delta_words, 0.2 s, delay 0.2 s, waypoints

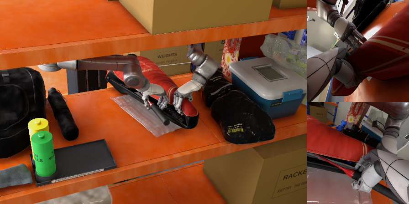R 54 973 1443, 2 99 11, 92 -6 39, 40, tips 14 23 134, 25 78 135, 7 79 135, -11 79 131. L 178 977 1418, -1 98 -20, 87 10 47, 5, tips 16 -34 133, 23 -57 132, 5 -53 137, -11 -64 131. Base. Camera 1064, 3 55 83, 100 -5 0

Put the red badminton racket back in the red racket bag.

R left 10 up 30 near 10 tipaway 0 open 1t500500500i500500500m500500500r500500500 L near 1 ccw 1 close 5t500498499i501496502m501506497r500501500 B500500500
